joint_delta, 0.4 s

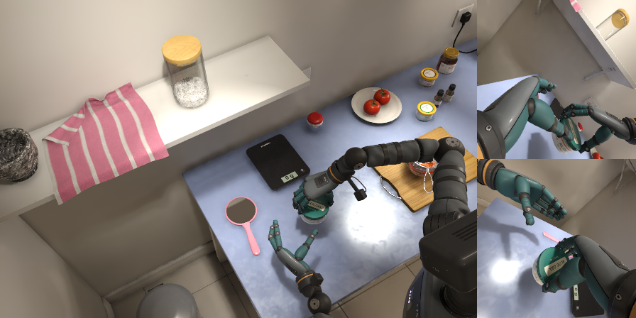R joints -41 82 39 120 87 -54 -5, 384 -306 172, 0 0 -100, 88 48 0, 84, tips 15 0 126, 23 98 126, 4 99 125, -13 95 121, -28 94 107. L joints 29 12 -64 98 -25 -17 146, 425 -197 205, 3 -100 0, -100 -3 0, 96, tips 15 12 123, 21 -106 124, 4 -106 125, -13 -107 122, -28 -104 102. Torso joints 713. Camera 336 375 1351, 23 -54 -81, -95 -29 -7

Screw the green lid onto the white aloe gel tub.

R541651507444616507520485t501552494i498471501m501485500r501493501l500501499 L499499500499500498498500
